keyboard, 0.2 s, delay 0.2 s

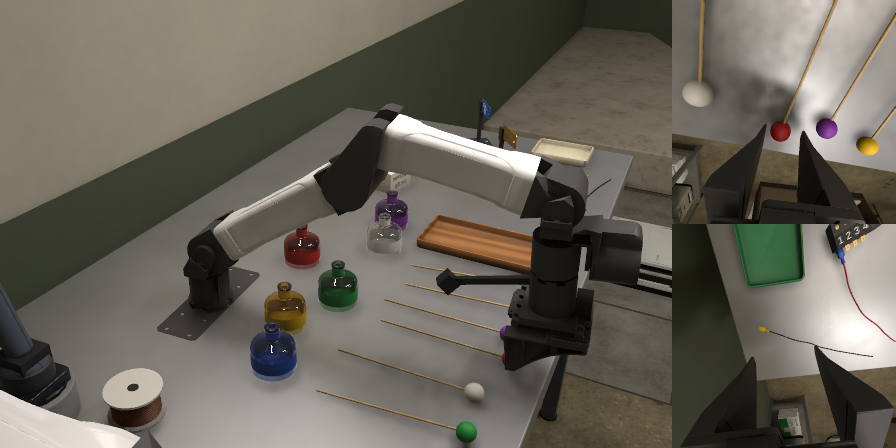R -124 494 203, -6 100 3, 41 0 91, 75. L 241 587 729, 9 100 4, 38 -7 92, 44. Camera 608, 0 47 88, 100 0 0

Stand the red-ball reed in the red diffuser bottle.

L> a1 f2
